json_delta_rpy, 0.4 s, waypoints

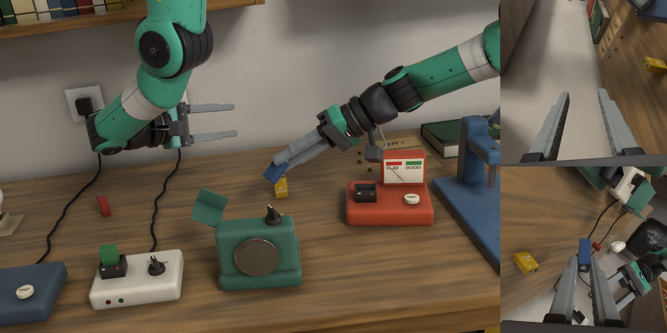R 161 112 119, 16 86 -49, -40 51 76, 16. L 264 199 175, 48 -85 -22, -37 3 -93, 40. Base. Camera -668 203 522, 90 -3 -44, -9 -99 -12

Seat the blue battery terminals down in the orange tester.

{"right": {"position": {"x": 86.0, "y": 4.9, "z": 27.9}, "rotation": {"roll": 17.4, "pitch": 29.3, "yaw": -21.7}, "grip": 0.00}, "left": {"rotation": {"roll": 0.5, "pitch": -0.7, "yaw": 0.2}}, "base": {"forward": -0.4, "left": -0.3, "turn_left": 0.0}}
